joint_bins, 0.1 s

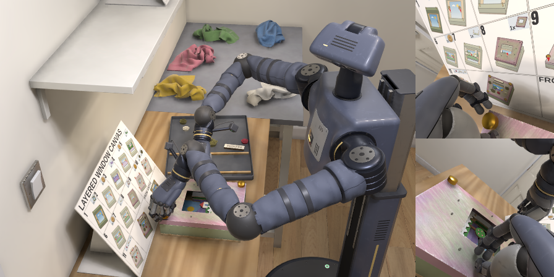R joints 70 58 -87 115 100 -33 -34, 453 -98 85, 8 25 -96, 24 93 26, 2, tips 15 40 123, 24 56 125, 6 56 126, -10 40 66, -21 39 60. L joints 75 14 -84 89 39 -100 102, 586 35 87, 1 -1 -100, -85 -53 0, 32, tips 15 -23 124, 24 -70 125, 6 -70 125, -10 -40 66, -21 -39 60. Torso joints 659. Base. Camera 554 1149 1165, -8 -81 -59, -99 11 -2

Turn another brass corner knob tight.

128 128 128 128 127 128 129 59 128 128 128 128 128 128 128 128 128 128 128 128 128 128 128 128 127 129 127 128 126 130 83 128 128 128 128 128 128 128 128 128 128 128 128 128 128 128 128 128 128 128
